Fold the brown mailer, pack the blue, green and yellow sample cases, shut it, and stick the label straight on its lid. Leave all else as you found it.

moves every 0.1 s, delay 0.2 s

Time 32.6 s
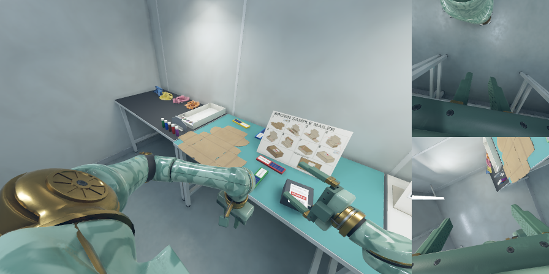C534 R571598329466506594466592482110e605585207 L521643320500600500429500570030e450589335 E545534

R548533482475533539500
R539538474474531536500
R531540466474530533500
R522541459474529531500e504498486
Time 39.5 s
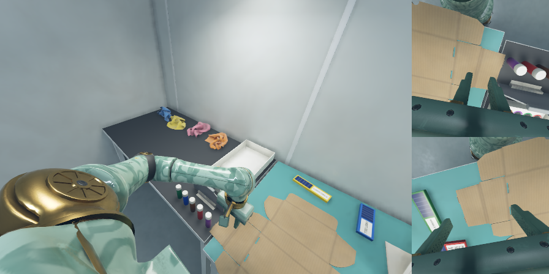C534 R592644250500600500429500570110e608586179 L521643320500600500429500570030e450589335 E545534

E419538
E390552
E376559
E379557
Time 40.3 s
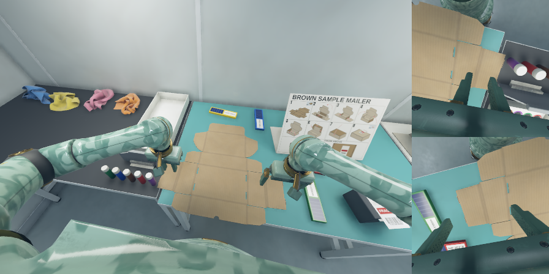C553 R555637308500600500400500508110e613579264 L456636316500600500400500508030e391581282 E504553

hold
hold
hold
hold
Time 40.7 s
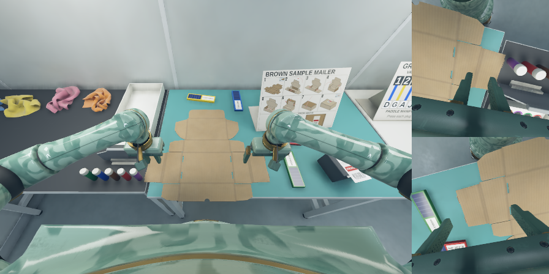C555 R549636313500600500400500500110e610578274 L449635313500600500400500501030e387581274 E500555

R493513523500500502490 L506512524500500498516
R485526546500500503480 L511525548500500497533
R482533556500499504500 L514533559500499496500
R484533555501499504491 L514533557501499496516
R486533549501500504500 L514533552502500496500
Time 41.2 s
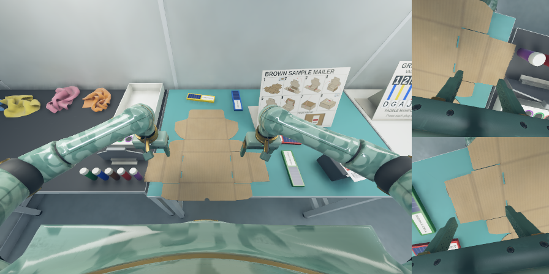C555 R543647330496600499400496500081e600583279 L454646331505600499400505500077e397585279 E500555

R487533543501500504500 L513533545502500496500
R491537531 L509537533
R495539519 L505539521502499499500
R498530509 L502530509
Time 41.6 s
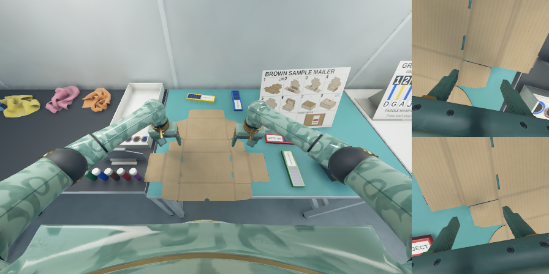C555 R539660346491600498400491500081e582587287 L458659347509600498400509500079e416588287 E500555

R499517503 L500517502
R500507500 L500507500
R500506499501500501500
hold
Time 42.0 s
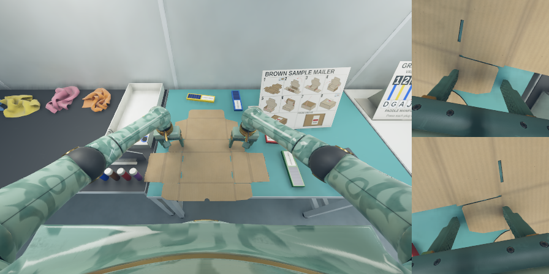C555 R538668349493600500400493499081e575589289 L459668350509600500400509500079e422590289 E500555

hold
R491503500 L507501501
R484501500500500503500 L513500502
R481501500 L515500502
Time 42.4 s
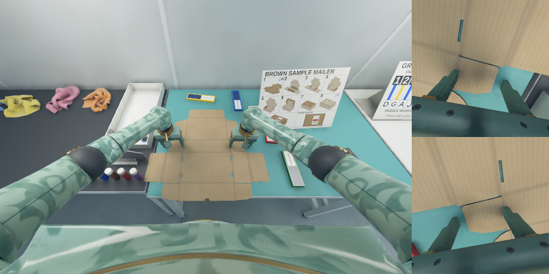C555 R538668349494600500400494500082e575589289 L459668350508600500400508499079e423589289 E500555

R487500500 L509499501
R490494500500499505500 L504493500500500497500
R490486500500499508500 L505485500500500494500
R490478500500500513497 L508478499501500488500
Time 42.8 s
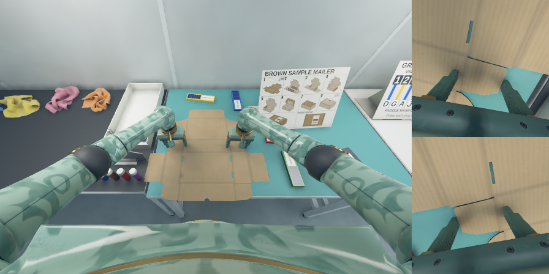C555 R534667348492600499400492499082e573589289 L462667350508600500400508499080e424589289 E500555

R489475499500500518500 L511475499501500483500
R487476499500499518500 L513476499500500482500
R484479499500499516489 L515479499500500484490
R482485499500500511500 L517485499500501489500
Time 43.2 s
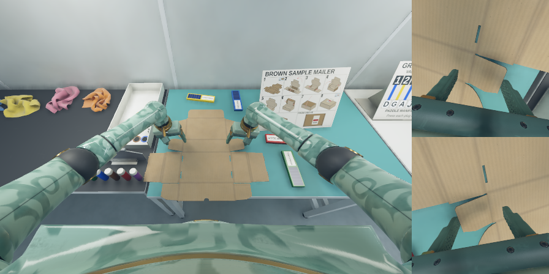C555 R532656349472596500404472499070e581588287 L465656350528596501404528499078e416589287 E500555

R484490500500501506486 L514489500500500494486
R480492499500500504500 L519491500500500496500
R476494499500500503487 L524495500500500497487
R473502499500500502500 L527503500
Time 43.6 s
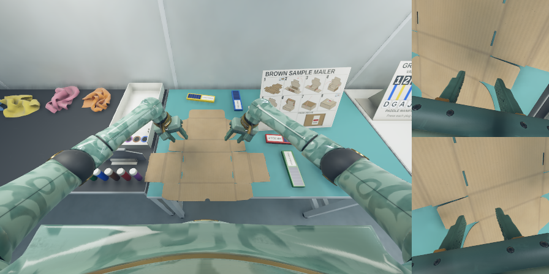C555 R525653348464593500407464499056e581588286 L471652350536593500407536499056e416589287 E500555

R475511500500500501490 L525512500500500499490
R480520500 L520520500
R486524499 L514524500500500500497
R493522499 L507522500
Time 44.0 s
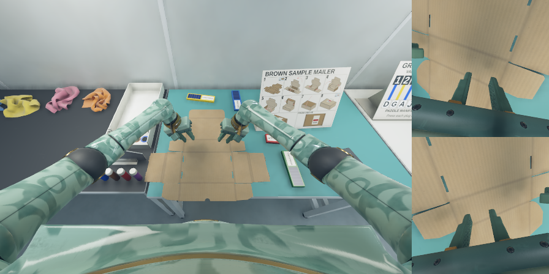C555 R514658348462593499407462499033e572590288 L482658350538593500407538500030e425590288 E500555

R498517499 L502517500
R499510499 L500510500501499500500
R500504500500500500497
R500500500
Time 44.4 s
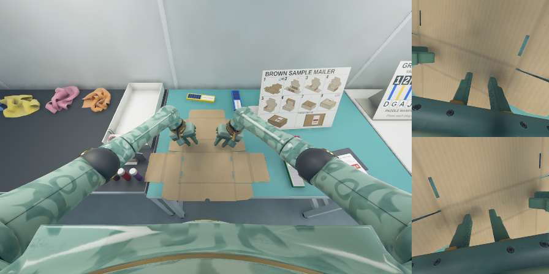C555 R513664348462593499407462499033e567591288 L484664350538593500407538499030e430591288 E500555

hold
hold
hold
R521486500501501491535 L482487499500501509534
R542476500501501483540 L463476499500501517540
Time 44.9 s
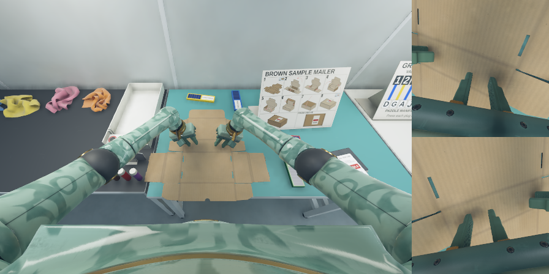C555 R513664348462593499407462499030e567591288 L483664350538593501407538499030e430591288 E500555

R554484500500500481532 L451483499500500519537
R554501499499500484500 L448501499499500516510
R539517500499500489500 L461518500499500511500
R520526500500500494500 L480526500499500506500
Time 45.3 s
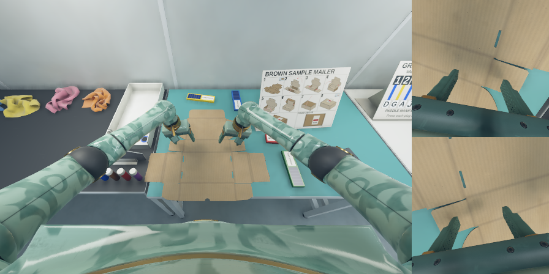C555 R532659348485599500401485500080e578588288 L465659350515599501401515500080e420589289 E500555

R501520499 L499520499
R491508499 L510507500
R489497500500500501500 L511496500501500499500
R492490500500500504500 L508490499501500496500
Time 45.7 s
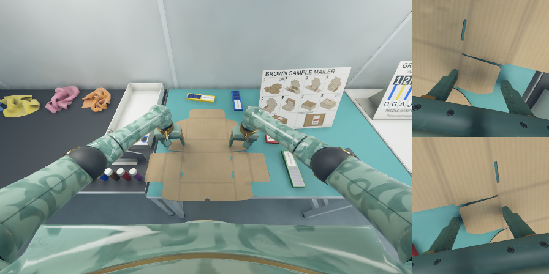C555 R536667348490599500401490500080e575589288 L462667350510600500400510500080e424589289 E500555

R492481500500500510500 L508482499500500490500
R491475499500500516500 L510475499500500484500
R489475499500500517500 L511474500500500483500
R488479499500500514490 L512478500500500486489
